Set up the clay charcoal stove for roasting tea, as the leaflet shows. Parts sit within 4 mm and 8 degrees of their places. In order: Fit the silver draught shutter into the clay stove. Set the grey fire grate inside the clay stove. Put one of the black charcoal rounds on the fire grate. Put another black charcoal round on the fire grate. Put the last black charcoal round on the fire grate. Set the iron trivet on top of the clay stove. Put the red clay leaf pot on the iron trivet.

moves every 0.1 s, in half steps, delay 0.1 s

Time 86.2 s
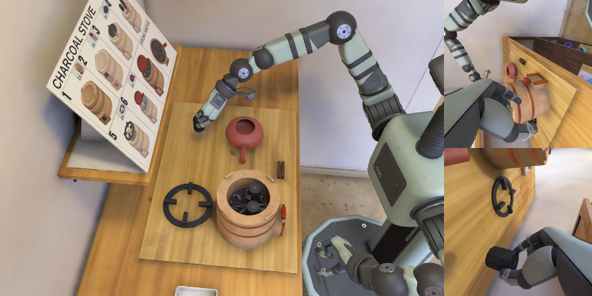C553 R485744459441579519469500405019t513517604i512560605m505538552r492535547e584682491 L558736344438579505492500400025t512486604i513435605m505463562r491466556e639720291

R543452397498490501500e520478462
R541452398500490500500e519478457
R541452398500490500500
R543452397500490500500
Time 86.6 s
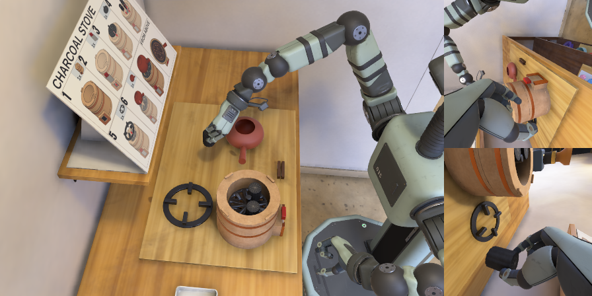C553 R493734437440578514476500403019t513517604i512560605m505538552r492535547e589677482 L558736344438579505492500400025t512486604i513435605m505463562r491466556e639720291

R543456397498490501500
R544464396498490501500
R544476396497490500500t500512498r500501499
R541494401499490498500
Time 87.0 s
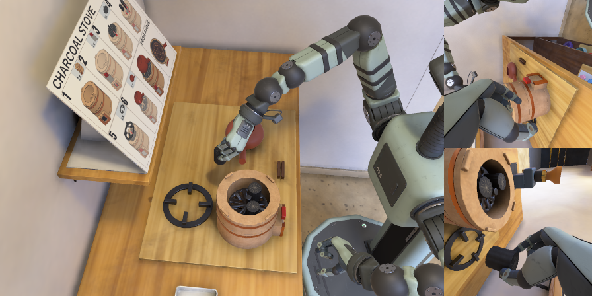C553 R502725414438578510483499401019t513517604i512560605m505538552r492535547e593673472 L558736344438579505492500400025t512486604i513435605m505463562r491466556e639720291

R536512412500490500500
R527522434
R519522460498496501500
R509514484
